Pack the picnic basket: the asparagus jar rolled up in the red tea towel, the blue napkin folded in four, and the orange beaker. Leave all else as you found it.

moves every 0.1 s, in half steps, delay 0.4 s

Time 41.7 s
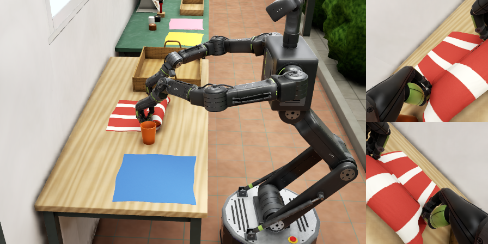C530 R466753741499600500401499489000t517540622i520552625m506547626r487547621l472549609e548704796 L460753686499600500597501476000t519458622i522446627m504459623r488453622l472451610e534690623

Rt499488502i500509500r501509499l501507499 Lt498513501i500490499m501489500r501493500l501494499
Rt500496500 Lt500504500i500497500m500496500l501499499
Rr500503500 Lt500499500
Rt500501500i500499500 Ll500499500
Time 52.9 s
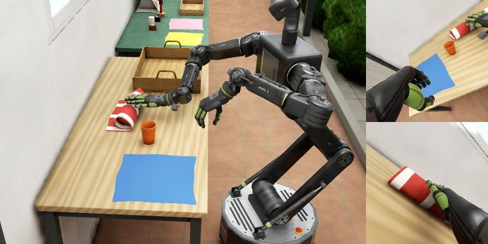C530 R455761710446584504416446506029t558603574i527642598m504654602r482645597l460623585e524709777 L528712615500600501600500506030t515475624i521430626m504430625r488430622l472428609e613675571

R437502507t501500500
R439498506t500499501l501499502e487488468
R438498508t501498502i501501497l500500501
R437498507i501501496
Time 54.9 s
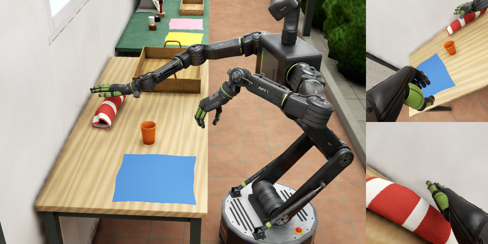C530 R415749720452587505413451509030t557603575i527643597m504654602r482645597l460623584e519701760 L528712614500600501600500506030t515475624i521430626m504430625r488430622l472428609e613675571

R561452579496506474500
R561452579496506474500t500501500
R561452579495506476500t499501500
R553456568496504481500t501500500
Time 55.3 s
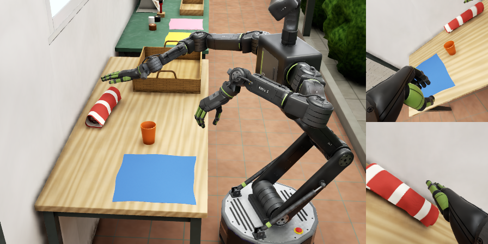C530 R428739737466594504407466514030t557603574i527643597m504654602r482645597l460623585e523693783 L528713615500600501600500506030t515475624i521430626m504430625r488430622l472428609e613675571

R541466553498504483500
R527478533498502489500
Rt501499500
R504496501500500498500
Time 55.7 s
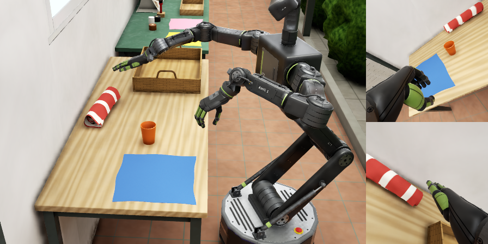C530 R441729754482598503403482519029t556604574i527643597m504654602r482645597l461623585e530686799 L527712615500600501600500506030t515475624i521430626m504430625r488430622l472428609e613675571

Rt499500500
hold
hold
hold
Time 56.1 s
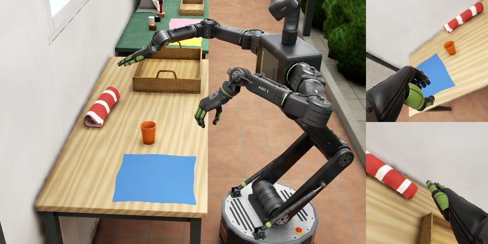C530 R446726760489599502403488520030t557603574i527643597m504654602r482645597l461623585e535684805 L527712615500600500600500506030t515475624i521430626m504430625r488430622l472428609e613675571

B501501500
B508505504
B520513511
R497500495 B532522519
B540527524
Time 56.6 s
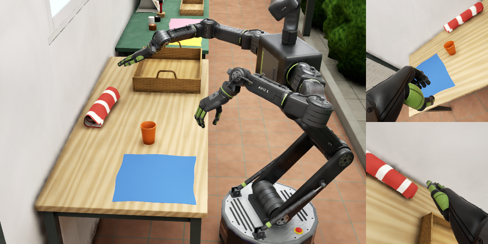C530 R446726760489599503403489520029t556604574i527643597m504654602r482645597l461623585e534683804 L527712615500600500600500506030t515475624i521430626m504430625r488430622l472428609e613675571

B544529525
B541527523
B532522518
B518513511
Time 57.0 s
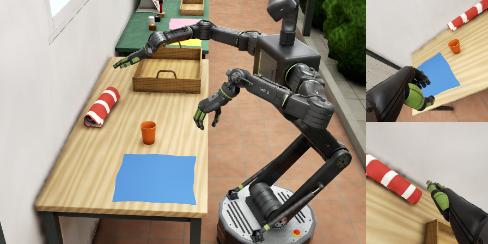C530 R439726749488599502402488517029t556604574i527643597m504654602r482645597l461623585e525683795 L525712606500600500600500508030t515475624i521430626m504430625r488430622l472428609e611675563

hold
hold
hold
hold
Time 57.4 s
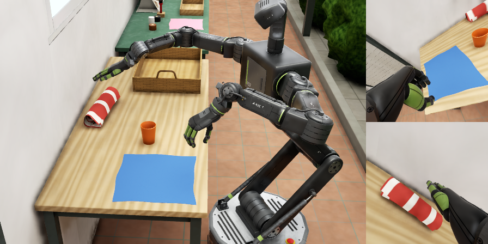C530 R421727717489599502401489510029t556604574i527643597m504654602r482645597l461623585e506683772 L517713581501600501599499515030t515475624i521430626m504430625r488430622l472428609e608675547

hold
hold
hold
hold
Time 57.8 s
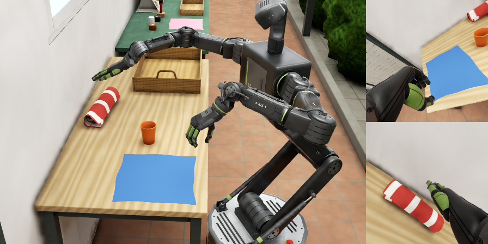C530 R422725718488599501401488510029t556604574i527643597m504654602r482645597l461623585e505683771 L519712582500600500599500516030t515475624i521430626m504430625r488430622l472428609e608675546

hold
hold
Rt501500501i500499501
Rt516486509i498493508m500495505r500499501
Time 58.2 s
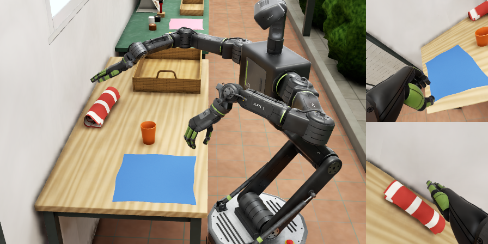C530 R421726716489599502401489509029t556604574i527643597m504654602r482645597l461623585e505684770 L517713580500600501599500516030t515475624i521430626m504430625r488430622l472428609e608675546

Rt522459526i496480518m500483514r501491509l501497503
Rt505430542i495472522m500470519r503485513l504495506
Rt465412542i496473518m500468516r504472519l507489512
Rt445425524i498481510m500471509r504473515l510484514
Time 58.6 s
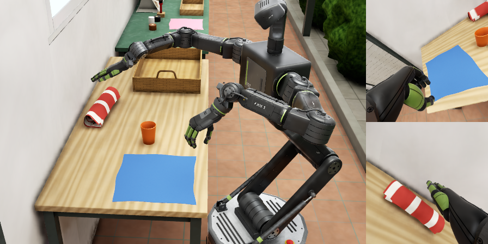C530 R421726716489599501401489509029t556604574i527643597m504654602r482645597l461623585e505683770 L518712581500600500599500516030t515475624i521430626m504430625r488430622l472428609e608675546

Rt453457507r502480509l507487511
Rt477477497r501490504l504493505
Rl501497502
R496504501500502500500t494495498l501500500
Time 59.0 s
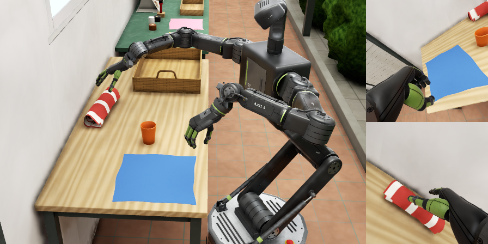C530 R421726716489599501401489509069t566536617i522616620m504624621r485628612l465618591e505683770 L518712581500600501599500516030t515475624i521430626m504430625r488430622l472428609e608675546

R480518506500504500500
R463534510500508500500
R452544513500510500500t499500500
R450550513500510500500
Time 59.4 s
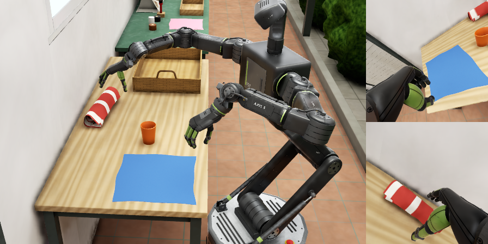C530 R421726716489599501401489509096t520489624i521606624m504607625r487608622l471603603e505683770 L518712581500600501599500516030t515475624i521430626m504430625r488430622l472428609e608675546

R458550511500508502500
R469550509500506502500
R482548506501504502500
R491546502
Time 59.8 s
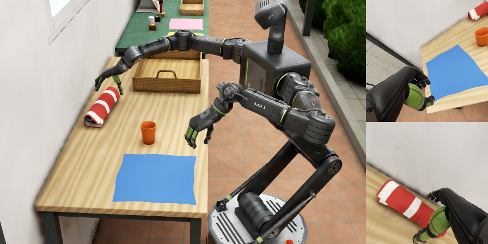C530 R414733718490599502402489514096t515488623i521606624m504607625r487607622l473602604e502686765 L518712581500600500599500516030t515475624i521430626m504430625r488430622l472428609e608675546

R496546501
R497544503
R497540503e495514486
R498530501e498510489
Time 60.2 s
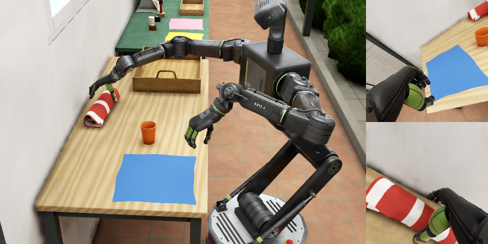C530 R406744720489599503402489519096t515488623i521606624m504607625r487607622l473602604e499691758 L518712581500600500599500516030t515475624i521430626m504430625r488430622l472428609e608675546

R500512500e498504493
hold
hold
hold
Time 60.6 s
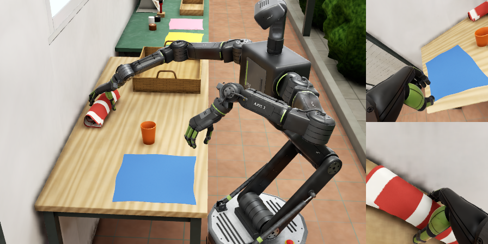C530 R405755720489599503402489519096t515488623i521606624m504607625r487607622l473602603e498695756 L518712581500600500599500516030t515475624i521430626m504430625r488430622l472428609e608675546

R502498500
hold
R500498498
hold
hold
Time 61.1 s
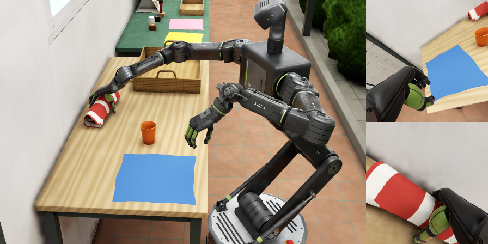C530 R405757720489599503403488519096t515488623i521606624m504607625r487607622l472603603e498696755 L518712581500600501599500516030t515475624i521430626m504430625r488430622l472428609e608675546

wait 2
Rt500511501i500495501m500494500r500495500l500496502
hold
Rt500509501i500493501m500494501r500496500l500495502
Rt500507500i500494500m500494500r500496500l500495502
Rt500507500i500495500m500494500r500496500l499495502
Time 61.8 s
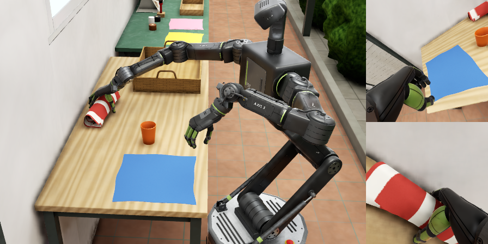C530 R405757720489599503403489519096t515488623i521606624m504607625r487607622l472603603e498696755 L518712581500600501599500516030t515475624i521430626m504430625r488430622l472428609e608675546

Rt500506500i500495500m500495500r500496500l499494502
Rt500507500i500495500m500494500r500496500l499495501
Rt499508500i500495500m500495500r500496500l500501500
Rt499503500i500495500m499495500r500496500
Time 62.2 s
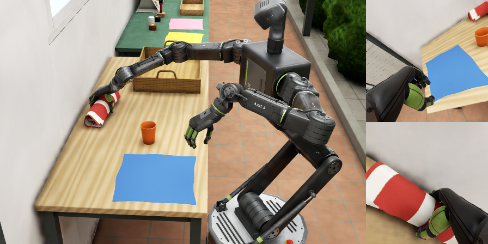C530 R404757720489599503403488519083t515500624i521597625m504599625r488601622l473594607e498696755 L518712581500600501599500516030t515475624i521430626m504430625r488430622l472428609e608675546

Ri500495500m499495500r500496500
R502498500i500495500m500495500r500496500
Ri500495500m500495500r500496500
Ri500495500m500495500r500496500
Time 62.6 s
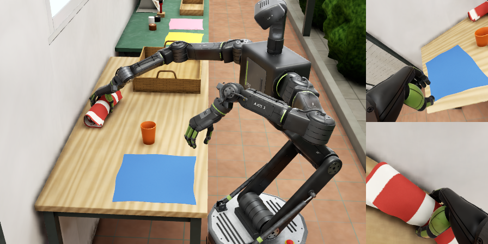C530 R405756720489599503402488519072t516504624i521591625m505592625r488596622l473588609e498696755 L518712581500600501599500516030t515475624i521430626m504430625r488430622l472428609e608675546

Ri500495500m500495500r500496500
Ri500495500m500495500r500495500
Ri500495500m500495500r500495500
Ri500495500m500495500r500495500
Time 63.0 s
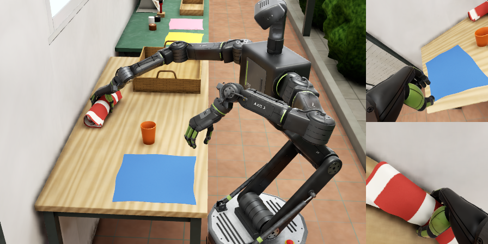C530 R405757720489599503402489519066t515504624i521586625m504586625r488591622l473591609e498696755 L518712581500600501599500516030t515475624i521430626m504430625r488430622l472428609e608675546

Rm500495500r500495500
Ri501500500m500495500r500495500
Rm500494500r500495500
Rt500512501i500496500m500497499r500494500
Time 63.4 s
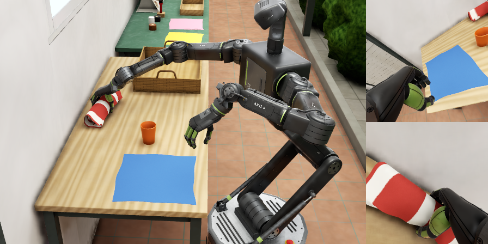C530 R405757720489599503403488519064t515503624i521583625m504582626r488584622l473590609e498696755 L518712581500600501599500516030t515475624i521430626m504430625r488430622l472428609e608675546

Rt501527499i499487499m500493498l499499500
Rt502541494i499480497m500489497r500495499
Rt502543492i499479497m501488497l500499500
Rt502543492i500479497
Ri500478497m501487497
hold
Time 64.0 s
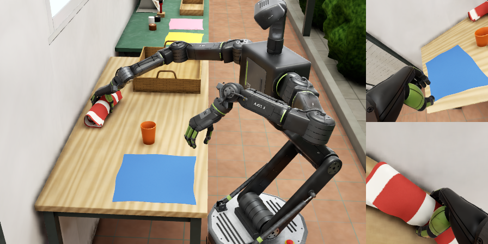C530 R405757720489599503402488519062t516505624i521582625m503581626r487582622l473588609e498696755 L518712581500600501599500516030t515475624i521430626m504430625r488430622l472428609e608675546

hold
hold
hold
hold
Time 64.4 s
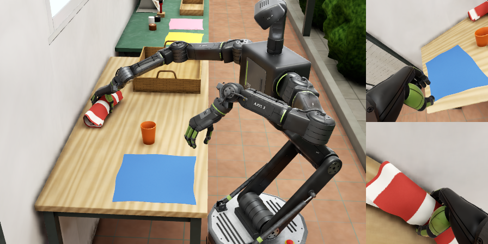C530 R405757720489599503402489519060t517506624i521583625m504581625r487583622l473588609e498696755 L518712581500600501599500516030t515475624i521430626m504430625r488430622l472428609e608675546

R502494499
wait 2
R502490500
R502474499
R502454499
R502436500
R505422503t500542491
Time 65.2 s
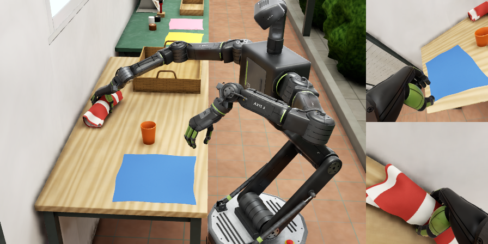C530 R405757720489599503402489519061t517506624i521583625m504581626r487583622l473588609e498696755 L518712581500600500599500516030t515475624i521430626m504430625r488430622l472428609e608675546

R510410509
R513404515i499477496
R516400520t500542491m500486497e509456523
R519398525i500476496
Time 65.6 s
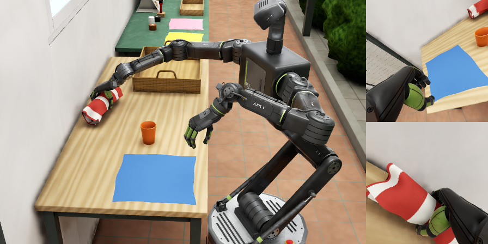C530 R405750720489599503403489519061t518506624i521583625m504581626r487583622l473587610e498693757 L517713581500600500599500516030t515475624i521430626m504430625r488430622l472428609e608675546

R524404537t500542491
R530412548499498498500
R537430567500496498500
R544452581500494500500
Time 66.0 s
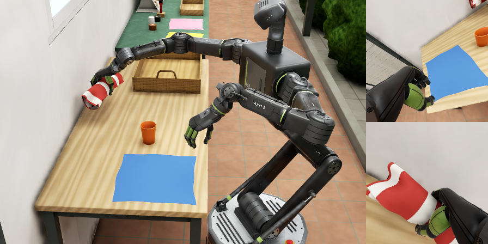C530 R406731723488599503403488519060t519507624i520583625m504581626r487583622l473587610e500686762 L518712581500600500599500516030t515475624i521430626m504430625r488430622l472428609e608675546

R550476592500494500500
R552488593500494500500
R553494595500494498500
R552492593500492500500t499543491
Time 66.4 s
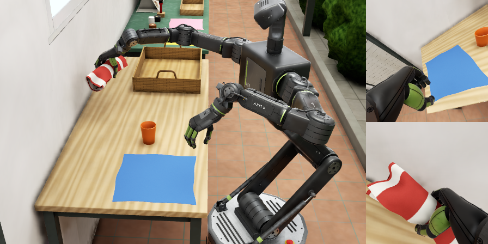C530 R412714734489599502402489518060t519507624i521583625m503581626r487583622l473587610e506680771 L518712581500600501599500516030t515475624i521430626m504430625r488430622l472428609e608675546

R552492593500492500500
R552494593502494499500
R554492593502494499500
R554492593500492500500
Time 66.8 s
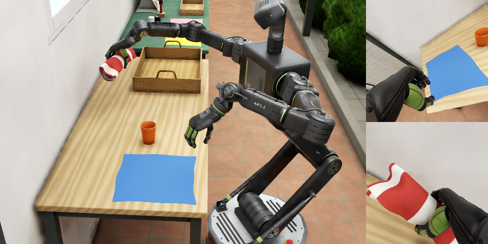C530 R422712755489599502402489514060t519507624i521583625m503581626r487583622l473587610e519681786 L518712581500600500599500516030t515475624i521430626m504430625r488430622l472428609e608675546

R553492595500492500500
R553492595500494500500
R552492593502494500500e551508520
R552494593502492499500e545510517
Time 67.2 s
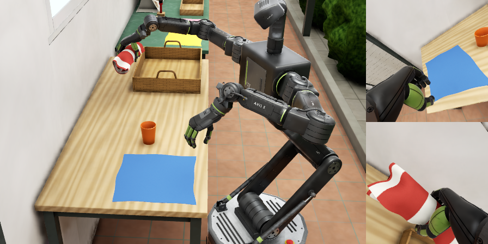C530 R433713776489599501401489508060t519507624i521583625m503582626r487583622l473587610e534683797 L518712581500600500599500516030t515475624i521430626m504430625r488430622l472428609e608675546

R552494591500492498500e540508512
R554492593500494500500e535506506
R552492593502494500500e528506505
R549492588502492500500e516506502
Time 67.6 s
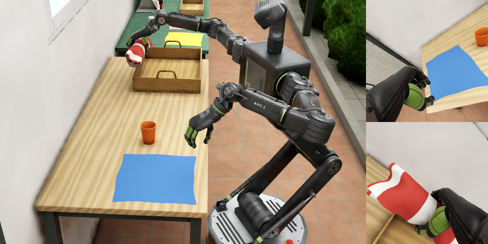C530 R443713797489599501401488504060t519507624i521583625m503582626r487583622l473587610e547683802 L518712581500600500599500516030t515475624i521430626m504430625r488430622l472428609e608675546

R540492571
R529494550502496500500
R515492522
R505490503
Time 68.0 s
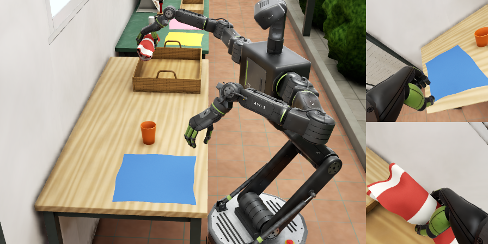C530 R454713818489599500401489499060t519507624i521583625m503582626r487583622l473587610e555685804 L518712581500600500599500516030t515475624i521430626m504430625r488430622l472428609e608675546

hold
hold
hold
hold
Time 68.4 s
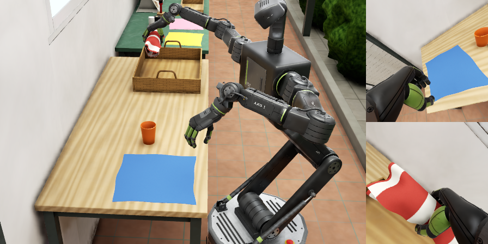C530 R460713830488599500401488495060t519507624i521583625m503582626r487583622l473587610e556686805 L518712581500600500599500516030t515475624i521430626m504430625r488430622l472428609e608675546

hold
hold
R497510505
R491534512500502500500
R491556512
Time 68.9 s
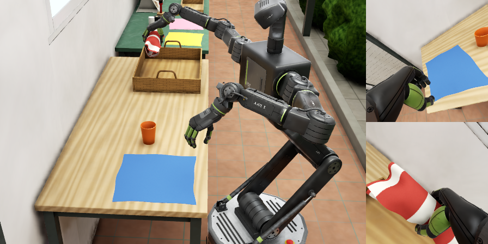C530 R460713830488599500401489495060t519507624i521583625m503582626r487583622l473587610e556686805 L518712581500600500599500516030t515475624i521430626m504430625r488430622l472428609e608675546

R494570509
R499574504502502500500
R502570500
R504566499
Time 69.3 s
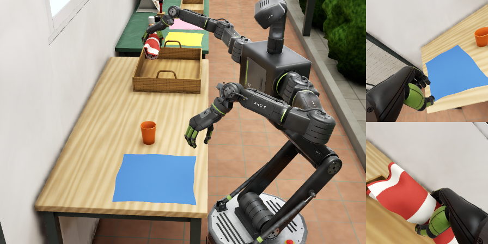C530 R458721832489599500401489496060t519507624i521583625m503582626r487583622l473587610e555686804 L518712581500600500599500516030t515475624i521430626m504430625r488430622l472428609e608675546

R502562499
R500554498
R500542498
R500530498
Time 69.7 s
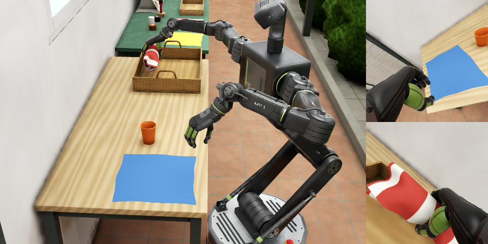C530 R457737833489599500401489497060t519507624i521583625m503582626r487583622l473588610e555687804 L518712581500600500599500516030t515475624i521430626m504430625r488430622l472428609e608675546

R502524499
R502520499
R502518499
R500506498
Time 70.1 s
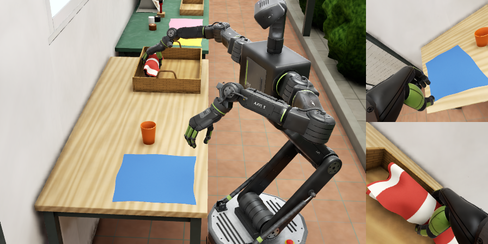C530 R457750833489599500401489497060t519507624i521583625m503582626r487583622l473588610e553688804 L518712581500600500599500516030t515475624i521430626m504430625r488430622l472428609e608675546

R502498499
R502498499
hold
hold
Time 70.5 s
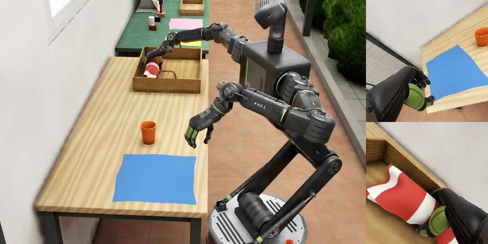C530 R457755833488599501401488497060t518507624i521583625m503581626r487582622l473588609e551688803 L518712581500600500599500516030t515475624i521430626m504430625r488430622l472428609e608675546

hold
R502494499t500542491 Lt500504500i500497500m500497500r500497500l500497500
R502496499t499534496i499482499m501491498r500499500l499503499 Lt500505500i500495500m500496500r500495500l500495500
Rt497510503i500500503m501506501r500509501l499507497 Lm500496500
R502494499t497492502i500512501m500518500r500515500l500508497
Rt497484499i500515499m500519499r500515499l499511495
R500494498t498484497i500514497m500515498r500511499l499510495
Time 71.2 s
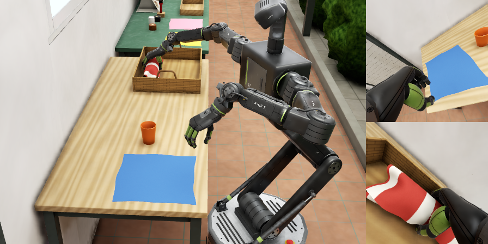C530 R457755833489599501401489497060t518507624i521583625m503581626r487582622l473588609e551688803 L518712581500600500599500516032t515476624i521430626m504429625r488429622l472427609e608675546

R502476499t499490498i500508499m500505499l499506497 L493500502
R505452497t500498500i500502500 L489500503
R509434498 L487500503500498500500
R511424498 L487500503
